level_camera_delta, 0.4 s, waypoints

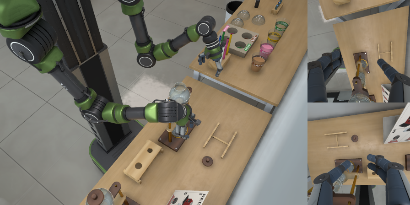R 92 966 553, 22 97 -6, -57 7 -82, 39, tips 0 -28 146, 12 28 147, -12 29 147. L 224 917 880, -2 99 10, 61 9 -78, 90, tips 0 54 146, 12 -53 147, -12 -53 146. Base. Camera 1286, -5 80 59, 100 6 0

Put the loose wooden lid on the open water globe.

R576589491502534512482t500512497i500489498m500489498 L500500500500500500499t500500500i500500500m500500500 B500500500
